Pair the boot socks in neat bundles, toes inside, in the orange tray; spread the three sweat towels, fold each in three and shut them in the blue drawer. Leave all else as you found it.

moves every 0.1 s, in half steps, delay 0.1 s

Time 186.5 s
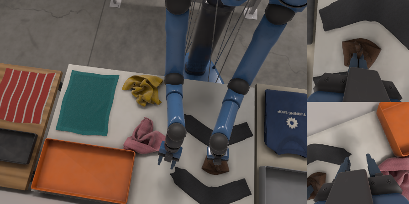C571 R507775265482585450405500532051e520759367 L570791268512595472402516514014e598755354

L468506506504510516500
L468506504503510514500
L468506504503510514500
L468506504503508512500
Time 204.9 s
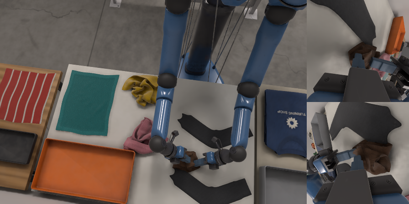C571 R537788271566571474426568496000e511755364 L545796267430570486429432516000e610756351

R506510499
R510518498
R510524498
R506524499
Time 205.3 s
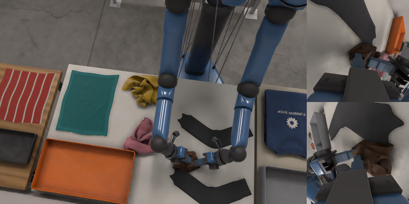C571 R539792270566571474426567496000e512755364 L545796267430570486429432516000e610756351

R502516500
hold
hold
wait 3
R486504503502502508500
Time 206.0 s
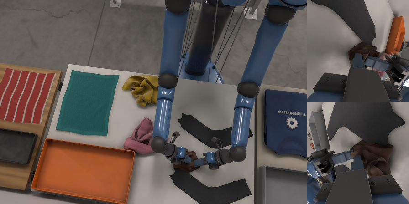C571 R538793270566570474426568496000e512755364 L545796267430570486429432516000e610756351

R474504504504504517500
R468506506505504521500
R467506506503504522500
R465506507504506524500
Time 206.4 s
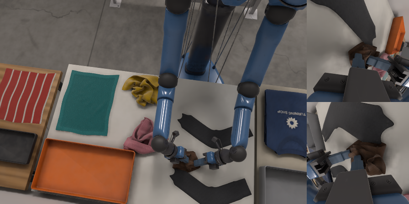C571 R533793271556578474419558500000e512756365 L545796267430570486429432516000e610756351

R465506507504506526500
R465504507505506528500
R465504507505506528500
R466504504504506524500
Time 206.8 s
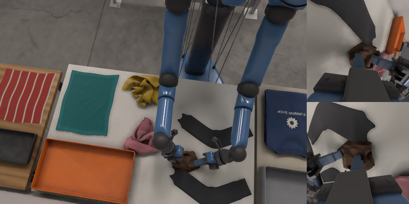C571 R526794273539589474409541505000e514757366 L545796267430570486429432516000e610756351

R468504504503504522500
R470502505504504517500
R472496505503504514500
R480486503
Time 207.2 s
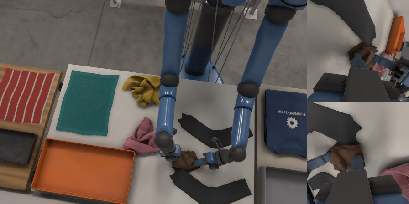C571 R518794274523594476404526510000e514757366 L545796267430570486429432516000e610756351

R490478500
R496474499500498498500
R498474500
R498484500500500498500
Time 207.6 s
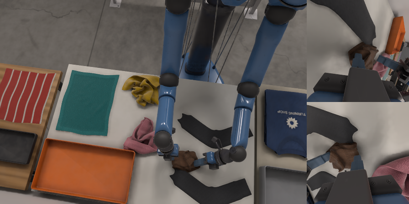C571 R516790275523594476404526509000e513756365 L545796267430570486429432516000e610756351

hold
hold
hold
R486486495495502503540
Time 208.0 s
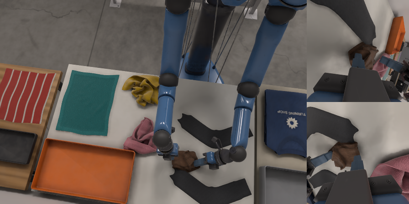C571 R516788275524594476404527509000e513756365 L545796267430570486429432516000e610756351

R468470489489504505540
R449460484483508508540
R435456479478512512540
R428462477479518515535
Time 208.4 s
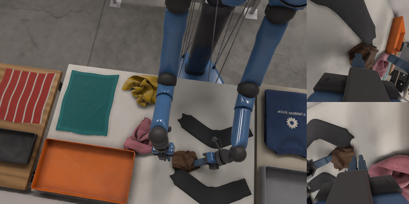C571 R504779271514591461403521513030e510756366 L545796267430570486429432516000e610756351

R429472479482520519500
R442484481485516516500
R459494485490510511500
R480498493495506505500
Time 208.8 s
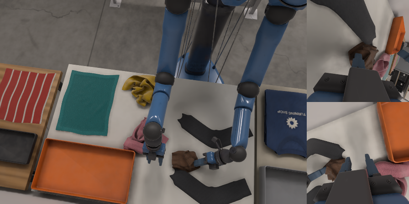C571 R493776267501588452403513522044e508757367 L545796267430570486429432516000e610756351

R495500497499502502500
hold
hold
L496504501499502488513
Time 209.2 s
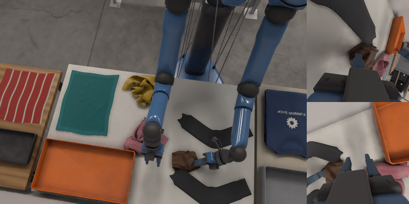C571 R492776267500587451403512522044e508757367 L545796267430570486429432516000e610756351

L494504501499504478500
L494504501498504476500
L494502501499502478500
L496502501500502484500
